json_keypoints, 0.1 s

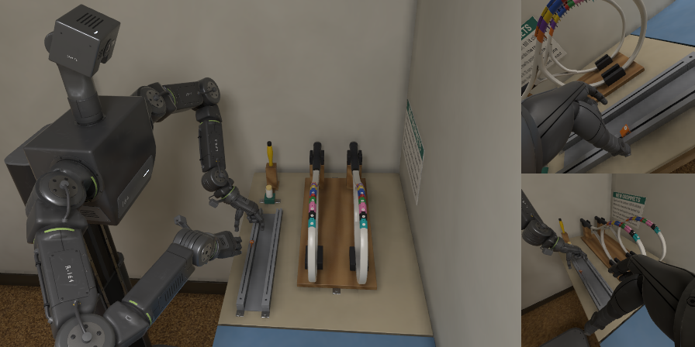R 316 -21 288, -44 41 -80, 74 67 -6, 81, tips 13 -10 103, 18 89 104, 3 90 105, -11 90 102, -24 88 86. L 319 268 103, 7 -17 -98, -99 -10 -5, 51, tips 13 6 104, 13 -78 103, 6 -37 62, -8 -34 55, -18 -33 50. Base. Camera 683 -836 1097, -23 80 -56, 97 22 -8
{"right": {"points": [368.5, -70.2, 383.7, 279.0, -54.9, 290.5, 353.1, 12.9, 284.7], "thumb": [12.6, -10.4, 103.3], "index": [17.7, 89.0, 104.3], "middle": [3.3, 89.6, 105.3], "ring": [-10.5, 89.9, 102.2], "little": [-23.7, 87.9, 85.7]}, "left": {"points": [310.3, 288.1, 220.7, 283.3, 264.6, 100.7, 353.9, 271.4, 104.5], "thumb": [13.2, 6.0, 104.1], "index": [12.8, -78.3, 102.9], "middle": [5.6, -37.0, 62.2], "ring": [-7.9, -34.0, 55.4], "little": [-18.2, -32.8, 49.8]}, "base": [0.0, 0.0, 0.000]}

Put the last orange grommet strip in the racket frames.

{"right": {"points": [368.5, -70.1, 383.5, 278.9, -54.8, 290.4, 353.0, 13.0, 284.6], "thumb": [12.5, -10.3, 103.3], "ring": [-10.6, 89.9, 102.2]}, "left": {"points": [310.5, 288.0, 213.0, 291.5, 265.3, 93.6, 345.9, 270.6, 96.5], "thumb": [12.7, -6.6, 94.4], "index": [12.8, -66.8, 91.3], "ring": [-7.9, -34.1, 55.6], "little": [-18.0, -32.7, 49.1]}, "base": [0.0, 0.1, 0.000]}
